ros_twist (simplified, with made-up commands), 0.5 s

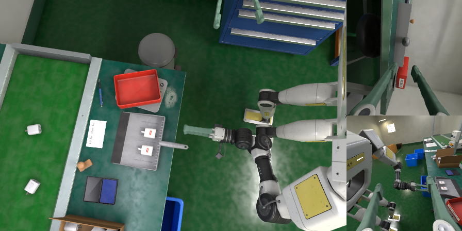R 467 -107 450, -25 91 -33, 97 26 -3, 124. L 567 197 58, 100 -2 -8, 8 -3 100, 42. Camera 605 363 1157, 3 -20 -98, -99 -15 0

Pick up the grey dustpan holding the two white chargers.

right_twist: {linear: {x: 0.000, y: 0.000, z: 0.000}, angular: {x: 0.00, y: 0.00, z: 0.00}}
right_gripper: {position: 0.124}
left_twist: {linear: {x: -0.004, y: 0.004, z: -0.008}, angular: {x: -0.03, y: -0.01, z: 0.02}}
left_gripper: {position: 0.042}
